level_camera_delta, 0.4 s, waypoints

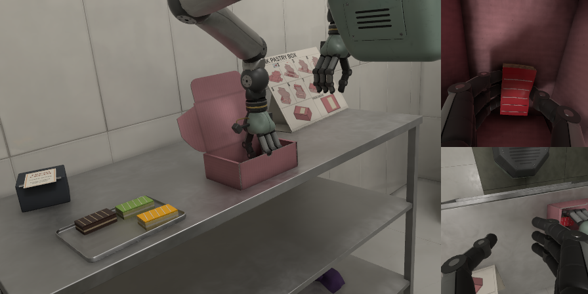R 310 217 1208, -14 98 -11, -78 -18 -60, 53, tips 0 -36 145, 23 35 147, 0 35 146, -23 34 147. L 75 391 1120, -1 100 -1, -64 0 77, 36, tips 0 28 145, 23 -25 147, 0 -26 147, -23 -26 146. Base. Camera 1214, -3 29 96, 99 10 0

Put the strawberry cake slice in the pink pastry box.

R500500500500500500501t500500500i500501500m500500500r500500500 L501502500500500500516t500508499i500492500m500492500r500492500 B500500500
